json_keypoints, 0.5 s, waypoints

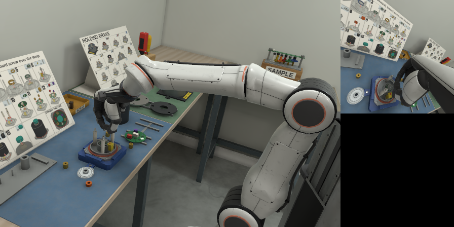R 482 -266 956, 5 -4 -100, 61 -79 7, 0, tips 25 57 155, 27 75 157, 9 62 106, -14 57 94, -30 55 84. Base. Camera 355 604 1489, -8 -89 -45, -99 2 14
{"arm": {"points": [476.4, -260.7, 1076.1, 476.2, -258.1, 955.7, 488.3, -273.9, 957.0], "thumb": [24.7, 56.7, 154.9], "index": [26.9, 75.2, 157.0], "middle": [8.7, 61.7, 105.5], "ring": [-14.0, 57.2, 93.5], "little": [-30.1, 55.4, 84.1]}, "base": [0.0, 0.0, 0.000]}

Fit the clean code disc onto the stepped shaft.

{"arm": {"points": [482.0, -245.2, 1088.5, 479.4, -244.1, 968.1, 493.8, -258.4, 969.4], "thumb": [24.4, 47.6, 154.7], "index": [25.6, 85.2, 156.8], "middle": [8.9, 61.8, 104.2], "ring": [-13.9, 57.2, 92.4], "little": [-30.2, 55.9, 83.5]}, "base": [-0.1, -0.1, 0.000]}
